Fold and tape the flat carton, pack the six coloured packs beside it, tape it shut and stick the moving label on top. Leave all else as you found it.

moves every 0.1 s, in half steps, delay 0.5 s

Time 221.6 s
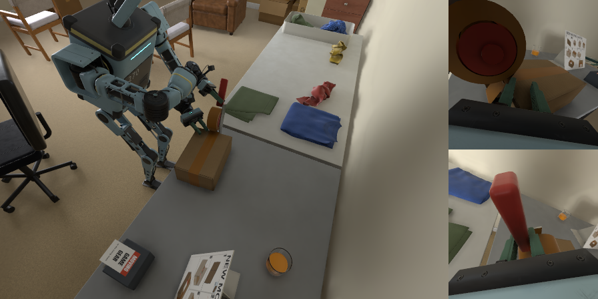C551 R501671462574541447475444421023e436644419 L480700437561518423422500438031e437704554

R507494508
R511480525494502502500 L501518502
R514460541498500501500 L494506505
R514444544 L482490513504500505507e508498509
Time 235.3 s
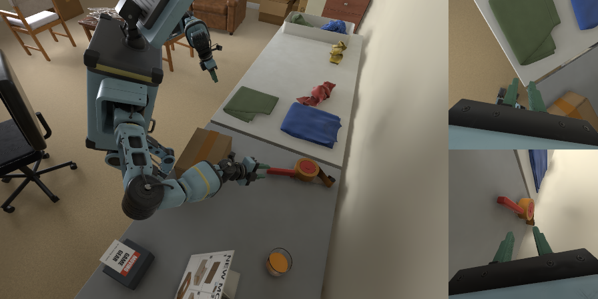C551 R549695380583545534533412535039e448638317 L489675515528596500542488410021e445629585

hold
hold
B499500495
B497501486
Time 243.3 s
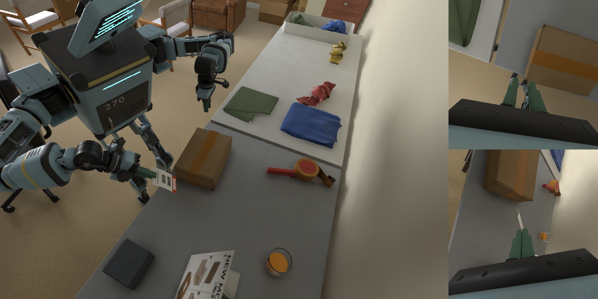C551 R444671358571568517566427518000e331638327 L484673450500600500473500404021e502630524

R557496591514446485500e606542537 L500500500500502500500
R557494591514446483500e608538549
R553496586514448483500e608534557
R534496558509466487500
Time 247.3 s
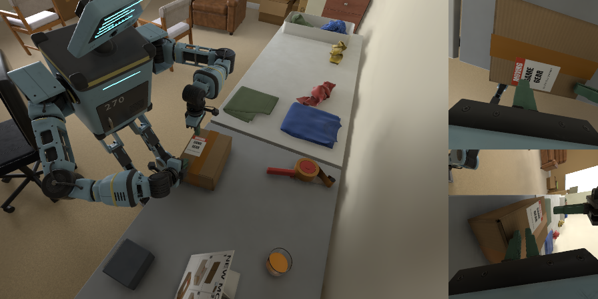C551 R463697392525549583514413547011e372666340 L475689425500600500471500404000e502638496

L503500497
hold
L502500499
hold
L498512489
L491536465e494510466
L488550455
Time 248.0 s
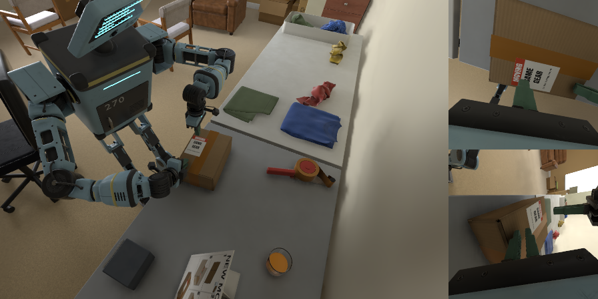C551 R463697392525549583514413547011e372666340 L475689424500600500471500404000e502638496

L494544466
L497536481
L499530493
L500520497
L500510500
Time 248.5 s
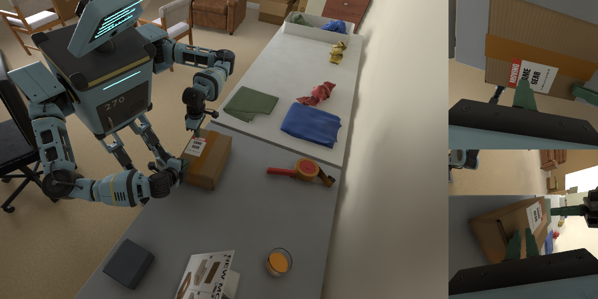C551 R463697392525549583514413547011e372666340 L474693421500600500471500404000e502639492

hold
hold
L500508500500500500522
hold
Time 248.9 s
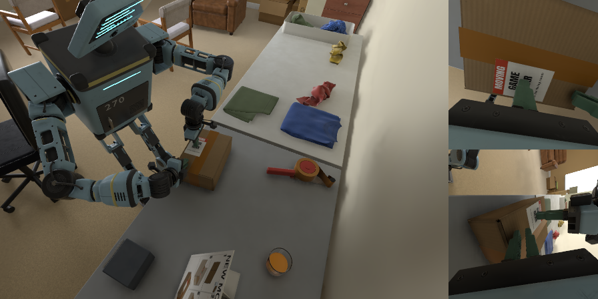C551 R463697392525549583514413547011e372666340 L473701416500600500471500404000e500643488

hold
hold
L504508507
hold
L504508505503500500524
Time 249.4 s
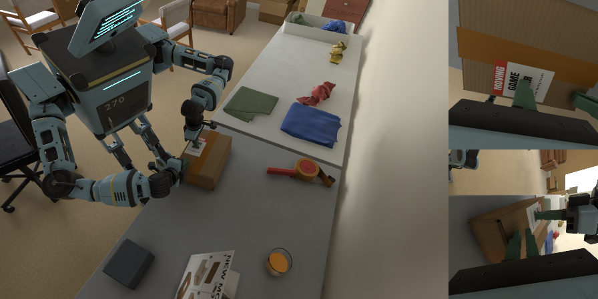C551 R463697392525549583514413547011e372666340 L473701416500600500471500404000e500643488

hold
hold
L504508507
L504508507500500500523
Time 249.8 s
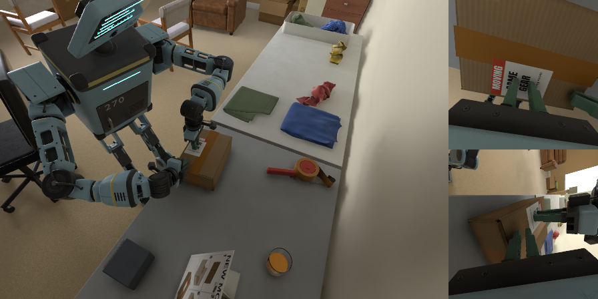C551 R463697392525549583514413547011e372666340 L473701416500600499471499404021e500643487

hold
hold
hold
L502508506502500499524
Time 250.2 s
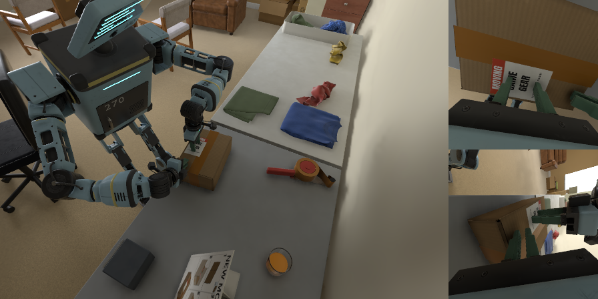C551 R463697392525549583514413547011e372666340 L473701416500600500471500404044e500643487

hold
hold
L504508505
hold
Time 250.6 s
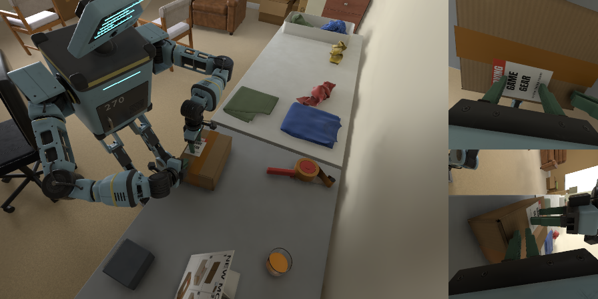C551 R463697392525549583514413547011e372666340 L473701416500600499471499404066e500643487

hold
hold
hold
R496472483498500501511 L502474506500500500505
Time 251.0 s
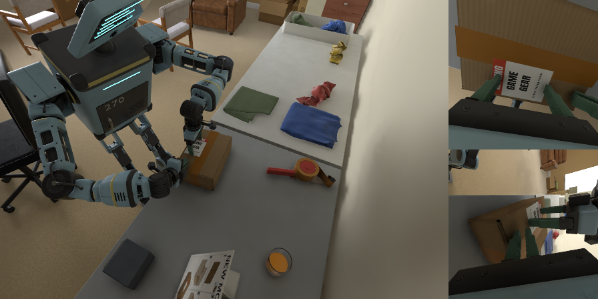C551 R463697392525549583514413547011e372666340 L473701416501600500471500404089e500643487

R489434469498500501525 L504442510500500500508
R478422466e478456474 L498424525
R468440472500500500516 L491432550500502500503
R462454475 L492436570
R461462476500500500516 L494442579
R458464476 L493442583e506466571
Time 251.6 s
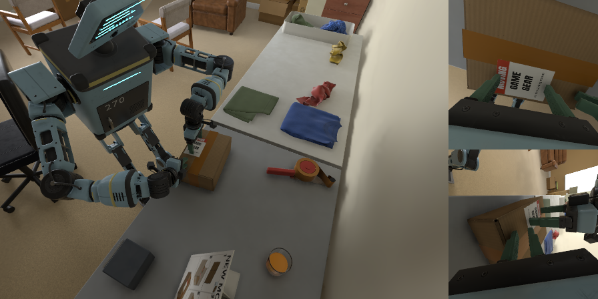C551 R463693390525549583514413547027e372665340 L473697417500600501471501404097e500642487

R458464476501500502516 L490442583501500502505e502464572
R456464477 L490440583
R459466477500500500515 L490442583
R458466476 L490442583
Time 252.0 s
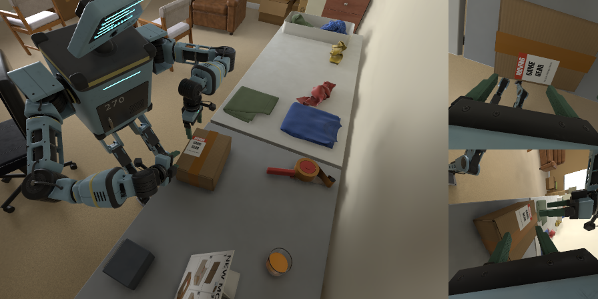C551 R456681384525550583514413548057e365658334 L472682428501600500471500404101e502635496

R458464476500498500516e461476489 L493442583502500499505
R459464477 L491442582
R460466479 L490444577
R475480487 L494466548
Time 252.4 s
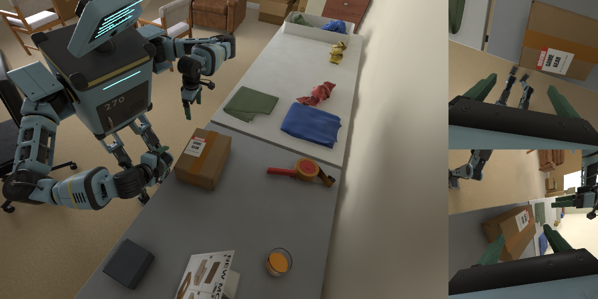C551 R446673378526550583515413548087e356654331 L469669446500600499471499404106e503628512

L499488517
hold
hold
R500500500
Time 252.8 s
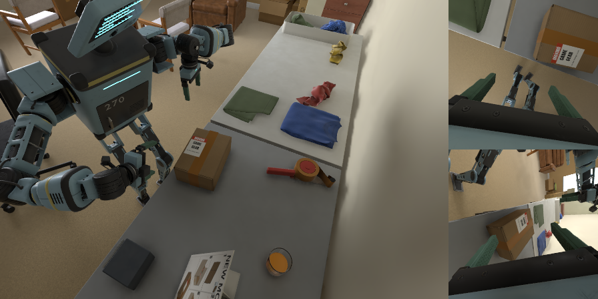C551 R437665373525550583514414548110e348650329 L467657463501600499471499404110e500622528

hold
L498502501
hold
hold
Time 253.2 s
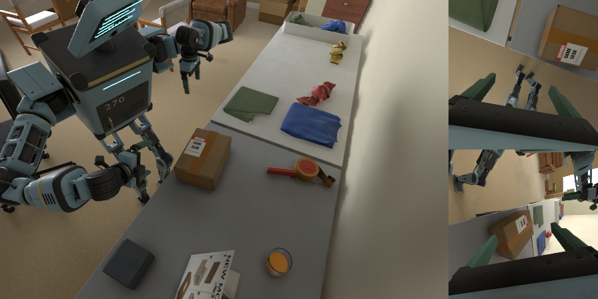C551 R435663372525550583514413548110e345649328 L467654467500600500471500404110e498621534

hold
hold
hold
hold
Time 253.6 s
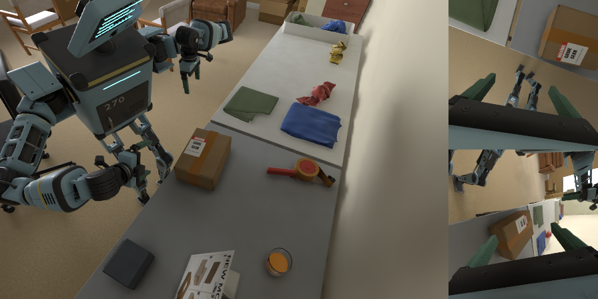C551 R435663372525550583514413548110e345649328 L466654468500600500471500404110e498621534

hold
hold
hold
hold
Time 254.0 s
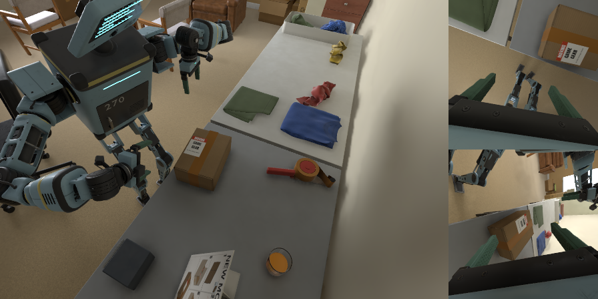C551 R435663372525550583514413548110e345649328 L466654468500600500471500404110e498621534

hold
hold
hold
hold
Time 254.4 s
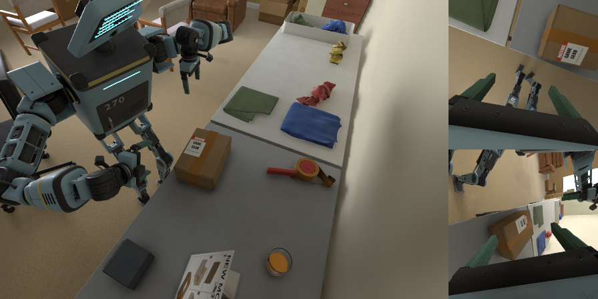C551 R435663372525550583514413548110e345649328 L466654468500600500471500404110e498621534

done
